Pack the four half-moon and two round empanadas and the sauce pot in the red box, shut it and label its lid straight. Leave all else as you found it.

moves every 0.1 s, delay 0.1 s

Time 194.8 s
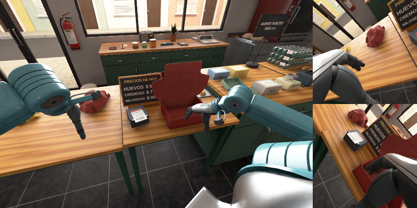C537 R546607353500600500439500579096t515488623i521606624m504606625e615567287 L434578326500600500561500421096t515512623i521394624m504394625e402544252 E462538

hold
R500497500e498503499 L500497500e501504500
R500490500e495506498 L500490500e505507501
R500482500e494503498 L501482500e509505501
R501477500e493498499 L501476499e511500501
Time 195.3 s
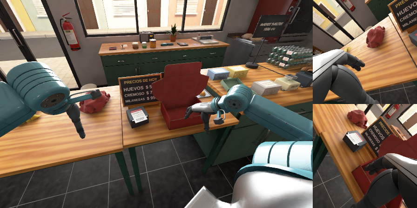C537 R545606353500600500439500579096t515488623i521606624m504606625e614571287 L434578327500600500561500421096t515512623i521394624m504394625e403548252 E462538

R500475499500500500500e494493500 L500474499e511496500
R500476500e495490500 L499476500e511494500
R500478500e496488500 L500479501e511493500
R500480500e495489500 L500481501e511494500
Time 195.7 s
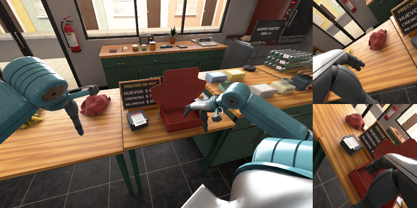C537 R544605355500600500439500579096t515488623i521606624m504606625e610578289 L432576329500600500561500421096t515512623i521394624m504394625e406556255 E462538

R500484500e495490499 L500485500e512497499
R500491501e495494498 L500492500e512503499
Re496500499 Le509506500
hold
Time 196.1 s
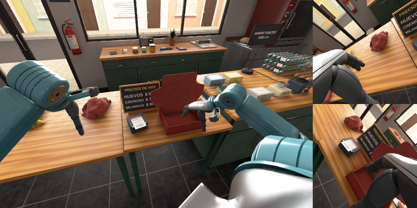C537 R543607357500600500439500579096t515488623i521606624m504606625e607582290 L431579330500600500561500421096t515512623i521394624m504394625e410563256 E462538

hold
hold
R501499499
R510500496499501500500t500506501i500494501m500494500
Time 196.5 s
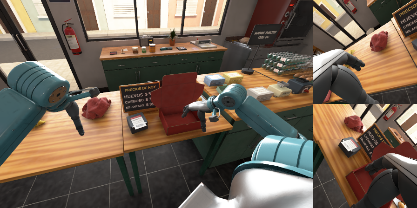C537 R543607356500600500439500579096t515488623i521606624m504606625e607582290 L431578330500600500561500421096t515512623i521394624m504394625e411564256 E462538

R521502493499502501500t500511501i500489501m500488500
R533503490499503501500t500511501i500488501m500488500
R542503487499504501500t500511500i500490500m500489500
R546504484498506501500t500509501i500495501m500498500
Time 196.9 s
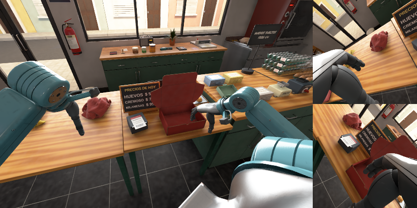C537 R554608353499600499442500581079t515499624i521593626m504594625e607584281 L431578330500600500561500421096t515512623i521394624m504394625e411564256 E462538

R548505483498508501500t500501500i500500499m500499500
R548505482499510501500t500504500i500498500m500498500
R547505480500512500500t501516500i500490500m500493500
R547505479500513500500t500501500i500498500m500499500
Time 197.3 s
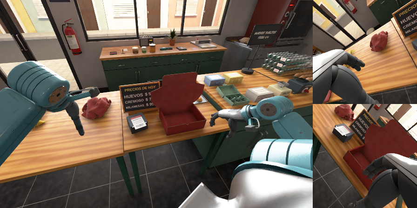C537 R574610345496600498453500588068t515506625i521589626m504591625e607586264 L431578330500600500561500421096t515512623i521394624m504394625e411564256 E462538

R547504479500514500500t500495500i500502500m500499500
R547504480499515501500t499492499m500501500
R547505480499516501500
R547505480500515500500
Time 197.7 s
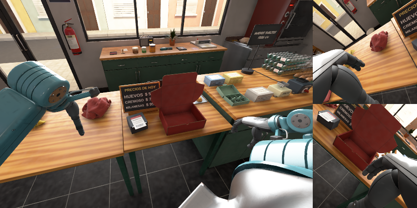C537 R594612336494600498473500596068t515506625i521588626m504589625e604586248 L431578330500600500561500421096t515512623i521394624m504394625e411564256 E462538

R546505480500514500500
R543504481500513500500e492501486
R538503483500512500500e490509495
R529502488500509500500e492509499
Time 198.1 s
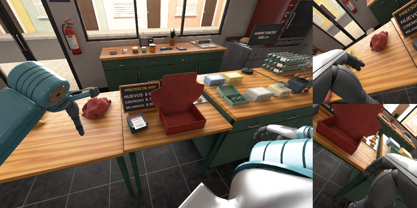C537 R613614328493600500493500600068t515505624i521589626m504589625e600586240 L431578330500600500561500421096t515512623i521394624m504394625e411564256 E462538

R519502492499506500500
R510501496
R503500499500501500500
hold
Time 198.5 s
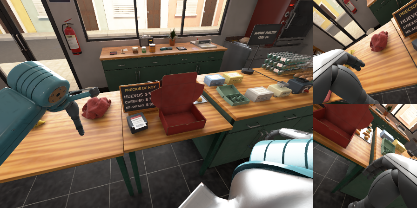C537 R621614325493600500500500600068t515505624i521589626m504589625e598588239 L431578330500600500561500421096t515512623i521394624m504394625e411564256 E462538

R499500500
hold
B498497503
B496492507
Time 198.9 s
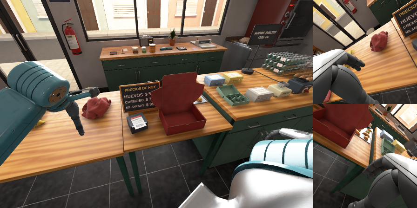C537 R621614325493600500500500600068t515505624i521589626m504589625e598588239 L431578330500600500561500421096t515512623i521394624m504394625e411564256 E462538

B493487512
B490482516
B487477521
B485471526
